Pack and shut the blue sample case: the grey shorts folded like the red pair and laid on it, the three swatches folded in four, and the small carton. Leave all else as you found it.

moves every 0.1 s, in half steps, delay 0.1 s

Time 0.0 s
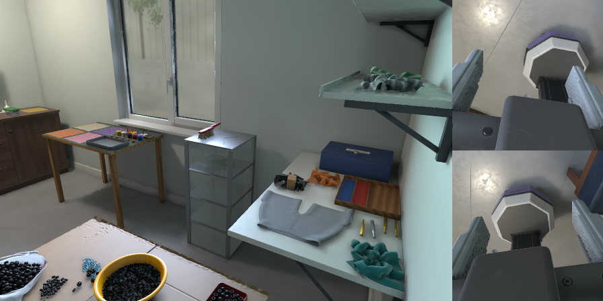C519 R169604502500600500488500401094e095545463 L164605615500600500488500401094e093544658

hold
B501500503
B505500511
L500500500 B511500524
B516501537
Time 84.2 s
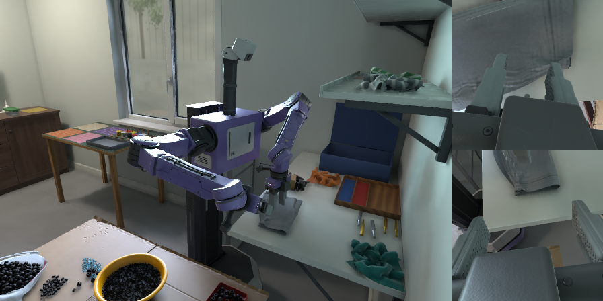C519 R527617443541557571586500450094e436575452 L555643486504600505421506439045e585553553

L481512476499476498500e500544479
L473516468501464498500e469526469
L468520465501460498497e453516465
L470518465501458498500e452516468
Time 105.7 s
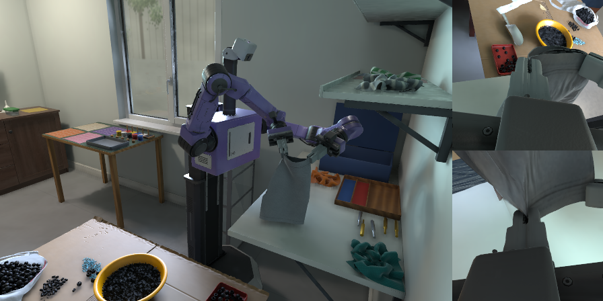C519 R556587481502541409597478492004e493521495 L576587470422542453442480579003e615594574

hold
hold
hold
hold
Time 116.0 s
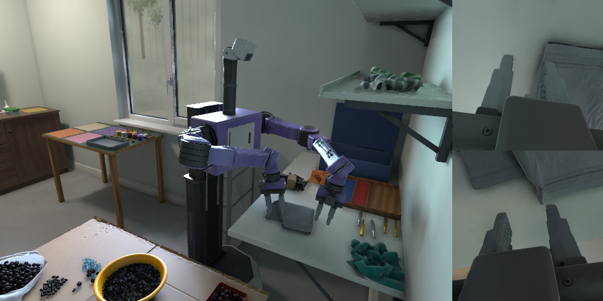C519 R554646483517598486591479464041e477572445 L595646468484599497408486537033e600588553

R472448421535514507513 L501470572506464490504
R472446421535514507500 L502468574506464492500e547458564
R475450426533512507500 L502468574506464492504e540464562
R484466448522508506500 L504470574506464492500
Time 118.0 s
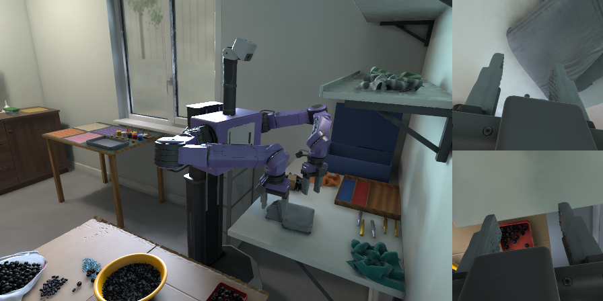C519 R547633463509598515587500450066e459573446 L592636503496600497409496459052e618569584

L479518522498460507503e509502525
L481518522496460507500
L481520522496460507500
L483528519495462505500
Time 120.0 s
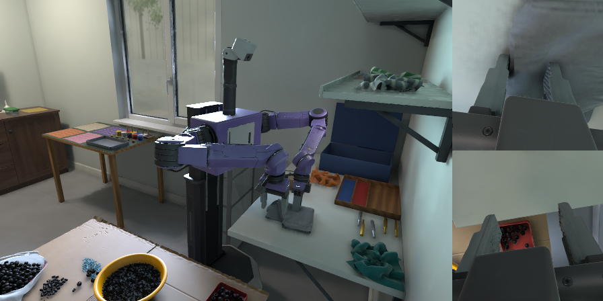C519 R547633463509599515587500450066e459573446 L582662511492598483456481412041e621576590

L494500487491500505490
L494500485491500505500
L494500487493500504490
L495500489496500501490
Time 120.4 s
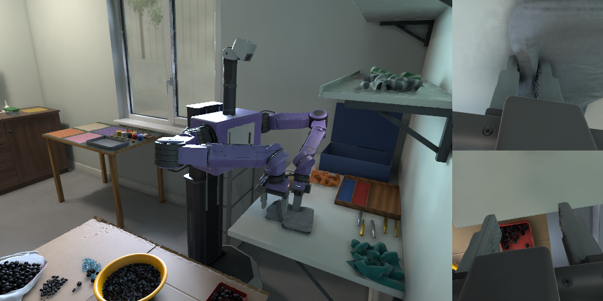C519 R547633463509598515587500450066e459573446 L581662509489597477457474413022e622578592

L496500493498500501493
L496500493500500500493
L496502495500500500494
L499502496500500500495
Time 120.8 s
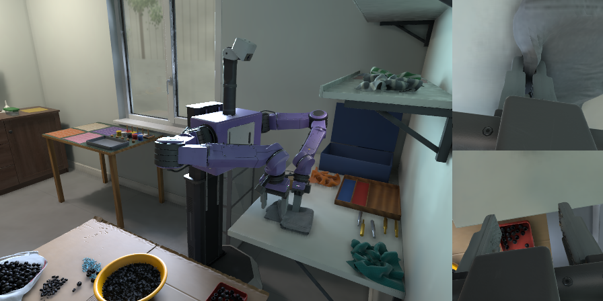C519 R547633463509598515587500450066e459573446 L581661507488596475457472414011e622578591

L499502498500500500495
hold
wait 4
L500472500504500499500
L499440498507500496500e496466499
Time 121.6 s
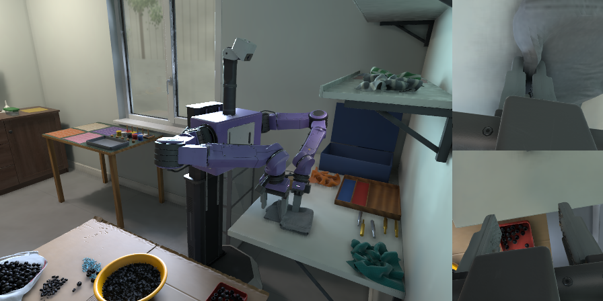C519 R547633463509598515587500450066e459573446 L580661507488596475457472414011e621578591

L499414498511500495500
L500408500511500495500
L503408503515496494500
L508410506519494493500e480440489
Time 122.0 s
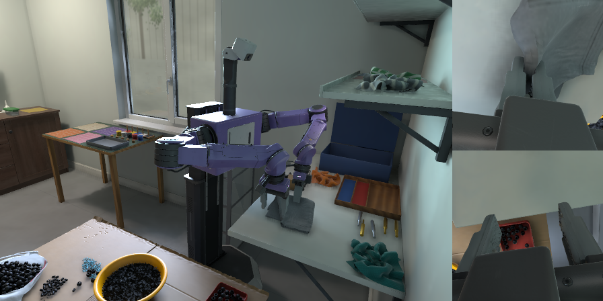C519 R547633463509598515587500450066e459573446 L580647507491598480457478412010e620571590

L508410508520490490500e475440486
L509412510520490490500e473442487
L509410510520488490500e470438488
L510416512521490492500e467442486
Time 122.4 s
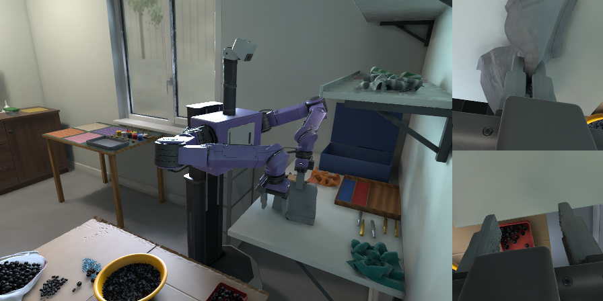C519 R547633463509598515587500450066e459573446 L582631508497600492461491408010e616560588

L507440509515492494500e476460490
hold
hold
L500500500
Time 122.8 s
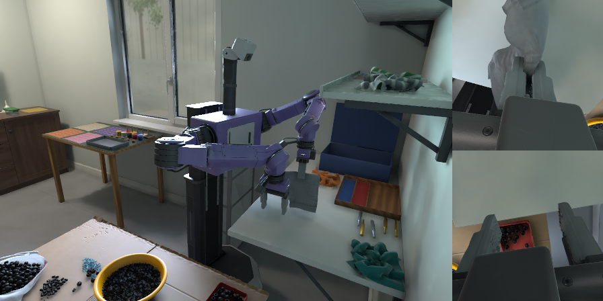C519 R547633463509598515587500450066e459573446 L583621509500600500465500406010e612552587

hold
hold
hold
L500500500
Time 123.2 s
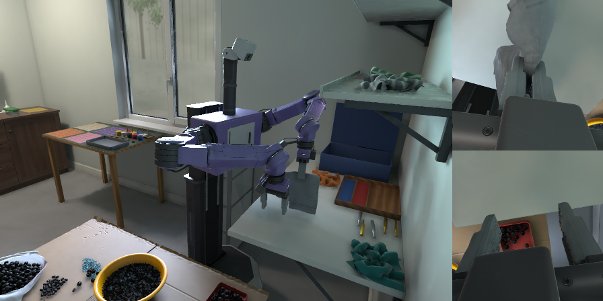C519 R547633463509598515587500450066e459573446 L583621509500600500465500406010e612552587

L500502500
hold
hold
hold
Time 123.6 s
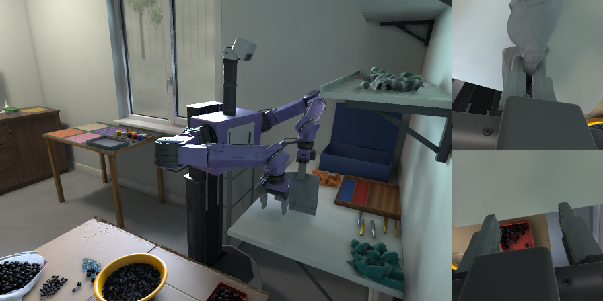C519 R547633463509598515587500450066e459573446 L583622509500600500465500406010e612552587

hold
hold
hold
hold
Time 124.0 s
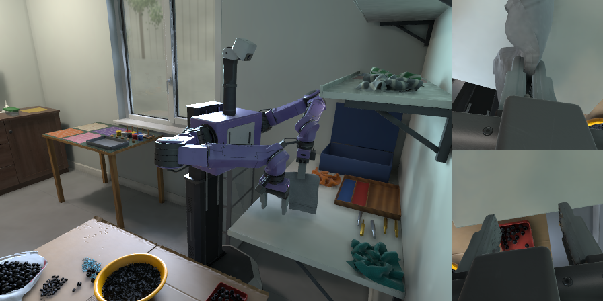C519 R547633463509598515587500450066e459573446 L583622509500600500465500406010e612552587

hold
hold
hold
hold
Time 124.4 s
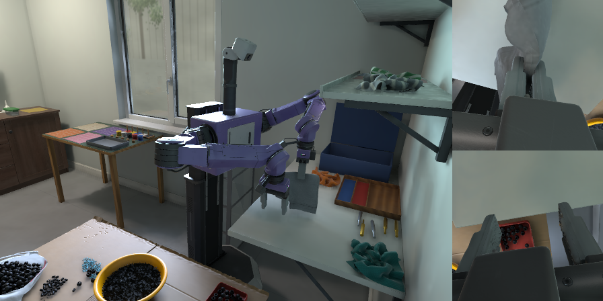C519 R547633463509598515587500450066e459573446 L583622509500600500465500406010e612552587

hold
hold
hold
hold
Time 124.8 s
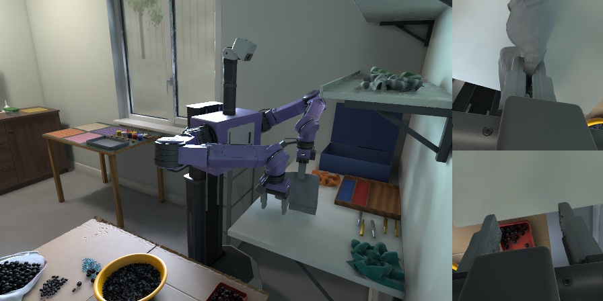C519 R547633463509598515587500450066e459573446 L583622509500600500465500406010e612552587

hold
hold
hold
hold
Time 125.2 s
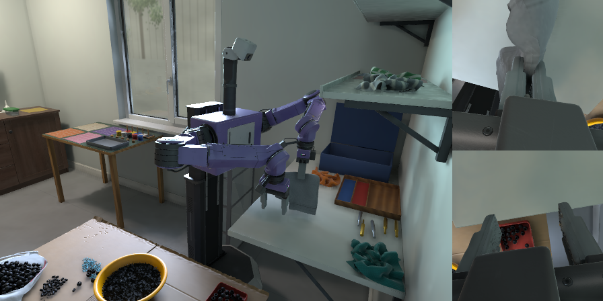C519 R547633463509598515587500450066e459573446 L583622509500600500465500406010e612552587

hold
hold
hold
hold
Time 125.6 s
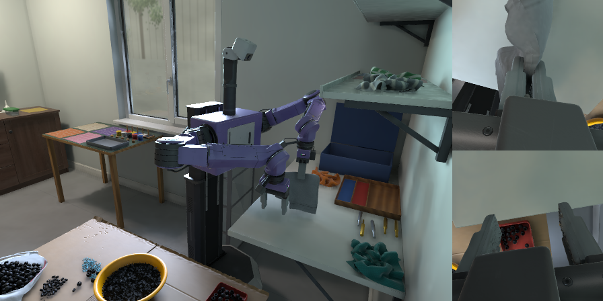C519 R547633463509598515587500450066e459573446 L583622509500600500465500406010e612552587

hold
hold
hold
hold
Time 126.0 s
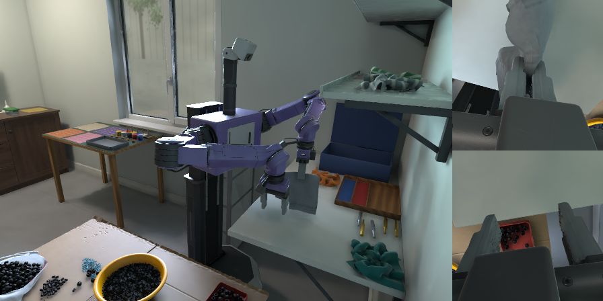C519 R547633463509598515587500450066e459573446 L583622509500600500465500406010e612552587

hold
hold
hold
hold
